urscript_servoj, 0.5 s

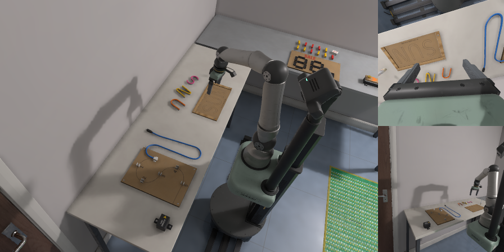R joints 16 6 -21 111 7 62 149, 394 -229 249, 7 5 -100, 16 99 6, 110. Torso joints 475. Base. Camera 143 932 1276, 20 -61 -76, -92 -39 7
servoj([0.2765, 0.1096, -0.3619, 1.9340, 0.1297, 1.0834, 2.6066])
rq_move(0)
set_torso([0.475])
set_base([0.000, 0.000, 0.0000])

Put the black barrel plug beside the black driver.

servoj([0.2651, 0.1197, -0.3438, 1.9409, 0.1164, 1.0433, 2.5293])
